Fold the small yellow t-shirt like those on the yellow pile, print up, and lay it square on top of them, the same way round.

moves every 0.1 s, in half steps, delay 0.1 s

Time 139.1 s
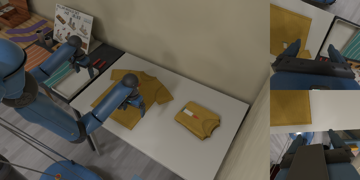C549 R486738418500600500588500452094e426705371 L413731485500600500412500548094e352694438

hold
L500500500500502500500
R500498500500500500496 L504498501500504500496
R499498502 L506498502502508501500
R497496503503500499494 L507498503502512501500
R497496503503502499500 L511498504502516501500
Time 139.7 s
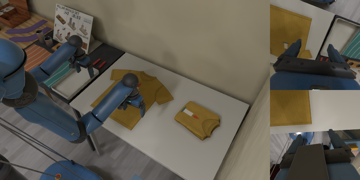C549 R486738418500600500588500452094e426705371 L413731486500600500413500550090e352693438

R497494503 L515496506504520501496
R496494505503502499500 L516496508504522501500
R496494505503502497495 L518494509504526501497
R496492505 L520494508504530501500
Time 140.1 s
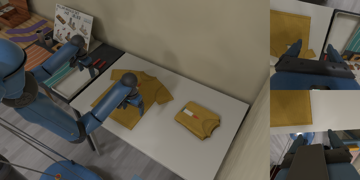C549 R485737419501600502587500451088e426705370 L416731487499600503422498563086e355692439

R495490507503502499500 L524494509506534500500
R494490509503502499500 L525494512506536500500
R494490509503502497496 L525494512506536502496
R495490507503502497500 L525494512506536502500
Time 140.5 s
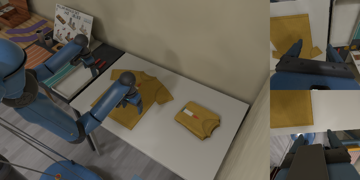C549 R484735420502600504587500450083e425705370 L421730489499600506438495578083e359689440

R495490507504502500500 L526494510506536502500
R495490507504502500500 L526494510506536502500
R495490507503504497496 L526494510506536502496
R494492509 L525494512506536502500
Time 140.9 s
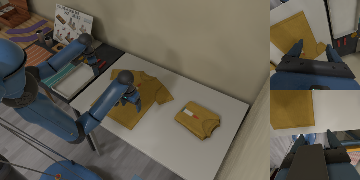C549 R483733422504600507586500448079e424705370 L427728492500599511465490593079e363686441

R494492509503502499500 L527494513506536500500
R495490507505502498500 L526494510506536500500
R493490506505502498496 L526494510506536502496
R493490506503502499500 L528494511506536502500
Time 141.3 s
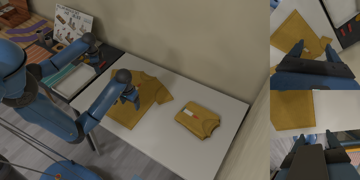C549 R482731424506599509585500447075e424705370 L433727495502599515493485599075e366683442

R495492507503502499500 L526494510506536502500
R494492509503502497500 L526492510506536502500
R494490509503502497496 L526494510504534501496
R495490507503502499500 L528494511504534500500
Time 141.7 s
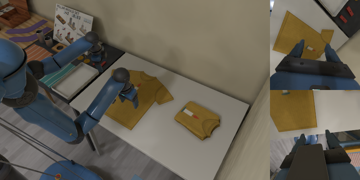C549 R481729425508599511584500445071e423706370 L439726497505598518521481596071e370679444

R495490507503502499500 L528494511506536500500
R494490509503502497500 L526494510506536502500
R495490507505502498495 L526494510506536502495
R495492507504502500500 L526494510506534500500
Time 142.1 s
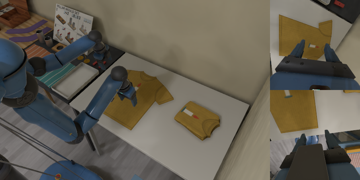C549 R480727427510599513583499444067e423706370 L445725499509598520546478586067e373675445

R496492505503502499500 L522494509506530502500
R496492505503502499500 L519494507504526501500
R496494505503502499496 L517494507504524500496
R496494505501502498500 L513498505502520501500
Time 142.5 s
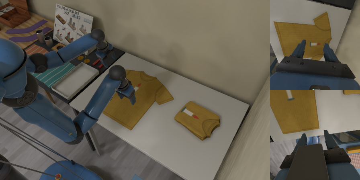C549 R479725428511598516582500443062e422706370 L451724501513597521565476572062e376671447

R497494503501502498500 L513498505502516501500
L509496506502512501500
R499498502 L506498502502508501500
hold
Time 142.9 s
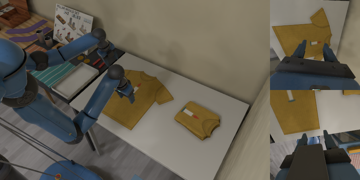C549 R478724429512598516581500442058e422706370 L453724503515597521574476562058e377669448

R500498500500500500497 L501498498500502500497
R498500499500500500497 L500498500500502500497
L500500500
hold
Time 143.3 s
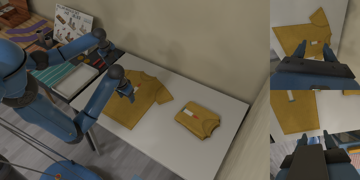C549 R478724429512598516581500442058e422706370 L454723503515597521576475560058e377668448

R500498500
hold
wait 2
L497498501
R497500501 L495498502500498500500 B500500499
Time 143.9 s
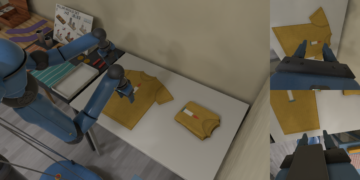C549 R478724429512598516581500442055e422706370 L454723503515597521576475560055e377668448

R496500505 L492500503 B501500497
R493500506500498500500 L490500505 B501499496
R493500508 L489500506500498500500 B501499495
R492500510500496500500 L484500507500496500500 B501499493
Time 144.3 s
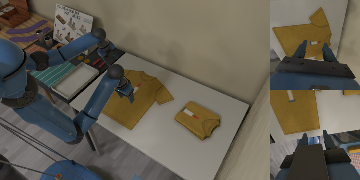C549 R478724430512598516581500441055e422706370 L454723503515597521576475560055e377669448

R489498513 L482500508 B501499492
R486498514502496501500 L479500511500496500500 B502498491
R485500516502496501500 L474498511500496500500 B502498490
R485500518500496500500 L471500514500496500500 B502498489
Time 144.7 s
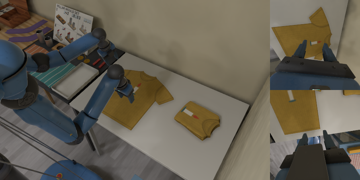C549 R478724429512598517581500442055e423706369 L454723503515597521575475561055e377672448

R484500519500494500500 L470500516500494500500 B502498488
R481498521500494500500 L468500515500494500500 B503498486
R479498522500494500500 L466500517500494500500 B503498485
R478500524500494500500 L462500520500494500500 B503498484
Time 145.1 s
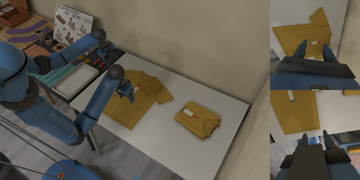C549 R478724429512598517581500442055e424705368 L454723503515597521575475561055e378676448

R477500525500494500500 L460500519500494500500 B503497483
R475500527500494500500 L458498520500494500500 B503497482
R474500528500492500500 L455500521500492500500 B504497482
R474500528500492500500 L453500522500492500500 B504497481
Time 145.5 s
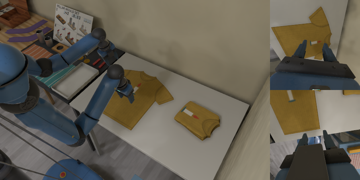C549 R478724429512598516581500441055e425705367 L454723503516597521576475560055e378681448

R473498530500492500500 L452500524500492500500 B504496480
R472498534502492501500 L449500525499492502500 B504496479
R470500533502492501500 L449500525499492502500 B504497479
R470500533500490500500 L447500525500490500500 B504497478
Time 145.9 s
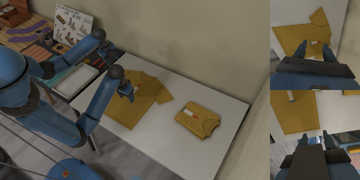C549 R478724430512598517581500441055e427705365 L454723503515597521576475560055e379685449

R468498533500490500500 L445498526502490501500 B504496477
R465498534500492500500 L444500528502492501500 B504496477
R467500534500492500500 L444500528500492500500 B504496477
R468500537500490500500 L444500528500490500500 B505496476
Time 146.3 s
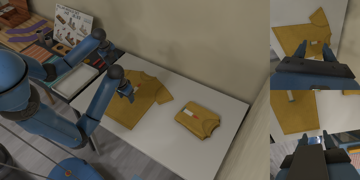C549 R478724429513598516581500441055e428705364 L454723503515597521576475560055e381689448

R466500538502490501500 L442500527500490500500 B505496476
R466500536502490501500 L443500529499490502500 B505496476
R466500536500490500500 L443500529499490502500 B505496476
R466498538500490500500 L442498529500490500500 B505496476
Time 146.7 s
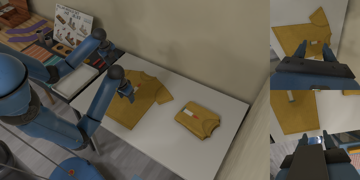C549 R478724429512598517581500441055e429704362 L454723503515597521576475560055e383693448

R466498536500490500500 L440500528500490500500 B504496476
R466498536500490500500 L442500529500490500500 B504496475
R466500536502490501500 L442500527500490500500 B504496476
R466500536502492501500 L442500527502492501500 B505496476
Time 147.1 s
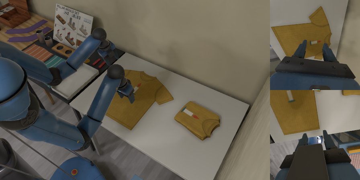C549 R478724429513598517581500441055e431703361 L454723503516597521576475560055e385696448

R466500536500492500500 L444500528502492501500 B505496476
R467500534500490500500 L446500528499490502500 B504497477
R469498535500490500500 L446500528499490502500 B504497478
R469498535500492500500 L445498526500492500500 B504496478
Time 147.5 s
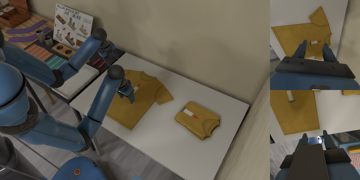C549 R478724429513598517581500441055e432702359 L455723503515597521576475560055e387699447

R468500533500492500500 L447498525500492500500 B504496478
R471500530500492500500 L450500523500490500500 B504496479
R473498530502492501500 L452500524500492500500 B504497479
R473498530501492503500 L454500523500492500500 B504497480
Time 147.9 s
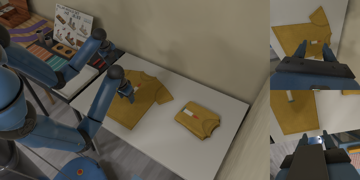C549 R478724429513598516581499441055e433702358 L455723502516597521576475560055e389701445

R473500530499492502500 L454500523500492500500 B504497481
R474500528500492500500 L456500524500492500500 B504497482
R477500525501492498500 L460498521502494501500 B503497483
R478498524500494500500 L461500517501494503500 B503497484
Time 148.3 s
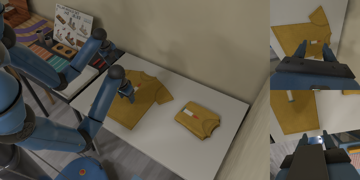C549 R479724429512598517581500441055e434701357 L455723502516597521576475560055e391702444

R479498522500494500500 L464500516499494502500 B503498485
R481500521500494500500 L467498517500494500500 B503498486
R481500521500494500500 L469500518500494500500 B502498487
R484498519 L471500514500496500500 B502498488
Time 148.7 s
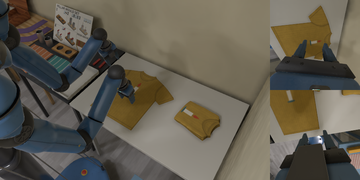C549 R479724429512598517581500441055e434700357 L455723502515597521576475560055e393703443

R485498516500496500500 L474500511500496500500 B502498489
R486500514 L477500510500496500500 B502498490
R489500513502496501500 L481498510 B502499491
R489500511 L484498509500498500500 B501499493
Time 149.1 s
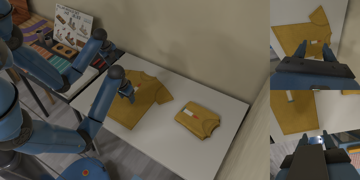C549 R479724428513598516580500441055e434699356 L455723502516597521576475560055e394703442

R492500510500498500500 L486500508500496500500 B501499494
R493498508 L487500506 B501499496
R496498505500498500500 L490498503 B501500497
R497500503 L495500502 B500500498
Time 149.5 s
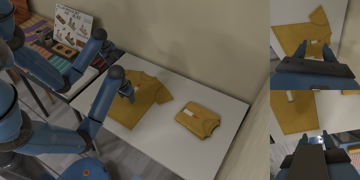C549 R479724428513598517580500440055e434699356 L455723502516597521576475560055e395704441

hold
hold
hold
R498500499 L504500500500502500500
R497500501 L513500501502506501500
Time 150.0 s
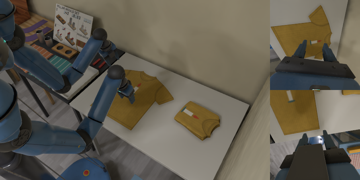C549 R479724429512598517581500441055e434699356 L455723502516597521576475560055e395704441

R496498500 L520498504503512503500
R495498502 L528498505502516505500
R493500502499500502500 L539498505503520503500
R490500503 L545500505503524503500
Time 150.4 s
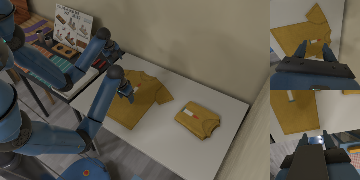C549 R478724429512598517581500441055e434699356 L461723503515597521583476551055e398703443

R489498502497498501500 L551500507504528506500
R489498502 L555498509506530507500
R489500502 L557498507506532507500
R487500501499500502500 L559500508506532507500
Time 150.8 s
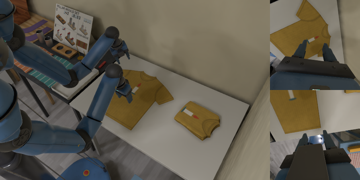C549 R475724429511598516581500441055e433699356 L472723504515597521593479531055e405700446

R487498501497500501500 L559498508506532507500
R488498504 L559498508504532506500
R488498504499500502500 L559498508504532506500
R486500503 L559498508506532507500
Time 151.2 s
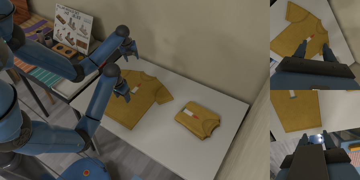C549 R473724430511598514581500441055e432699357 L486723506515597520598483506055e414695450

R487498501497498501500 L559498508506532507500
R489498502 L557498507506532507500
R489498502 L557498507504532506500
R489500502499500502500 L559500508504530506500
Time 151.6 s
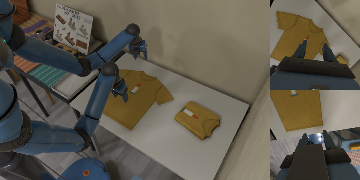C549 R470724431510599513582500442055e432699358 L499723508515597521598489481055e424688454

R488500504 L559498508506530507500
R488498504497500501500 L557498507506532507500
R489498502 L553498508505530504500
R489498500 L546498507505526504500
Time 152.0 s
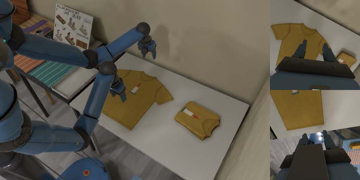C549 R467723431509599512581500442055e431698358 L512723510514597521591496458055e434678457

R491500501 L536498506505520504500
R493500502499498502500 L531498503503516503500
R494500500 L523498502502512501500
R496498500 L514498501502508501500
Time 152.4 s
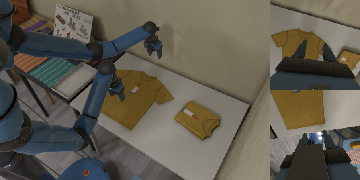C549 R466724432508599512582500443055e431699358 L519723511514597521584499446055e441669459

hold
hold
hold
R500500500 L500500500
R500506500e500506500 L500506500e499504502
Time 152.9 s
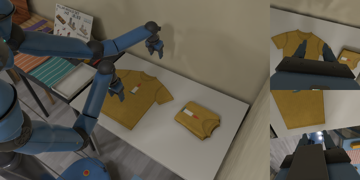C549 R465723432508599512582500443055e431698359 L521723511515597522582500443055e443666460

R500516500e500516500 L500514500e499516502
R501526498e500528500 L500526500e500528500
R500536500e500538500 L500538500e500536500
R500546500e499542497 L500546500e500540500
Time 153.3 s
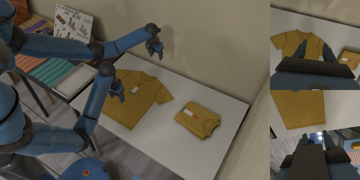C549 R465727432508599512582500443055e431702358 L521727511515597521582500443055e443670460

R500550500e499542497 L500548500e500540500
R500546500e499542497 L500546500e500538500
R498542499e498540499 L500540500e500540500
R498536499e500540500 L500534500e500540500
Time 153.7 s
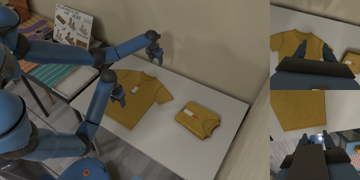C549 R465738432508599512582500443055e430711358 L521738511515597521582500443055e443678460

R500536500e500540500 L500536500e500540500
R500540500e500540500 L498540499e500540500
R500538500e500540500 L498538499e500540500
R500538500e500540500 L500538500e500540500
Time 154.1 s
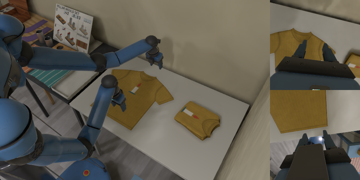C549 R465745432508599512582500443055e430720358 L521745511515597522582500443055e443687460

R500538500e500540500 L500540500e500540500
R498540499e500540500 L500538500e500540500
R498538499e500540500 L500536500e500540500
R500538500e500540500 L500538500e500540500
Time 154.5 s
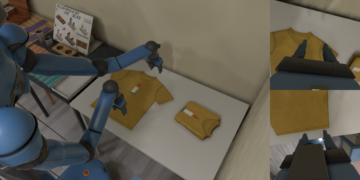C549 R465755432508599512582500443055e430729358 L521755511515597521582500443055e443696460

R500538500e500540500 L500538500e500540500
R501540498e500540500 L498540499e500540500
R501538498e500540500 L500538500e500540500
R500532500e501540503 L501534498e500540500
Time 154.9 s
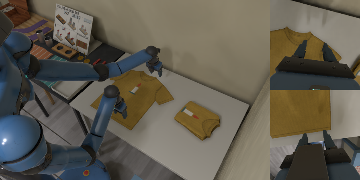C549 R465764432508599512582500443055e430738358 L521764511515597521582500443055e443705460

R500524500e502534505 L501524498e500538500
R498512499e501520503 L498512499e500522500
hold
hold
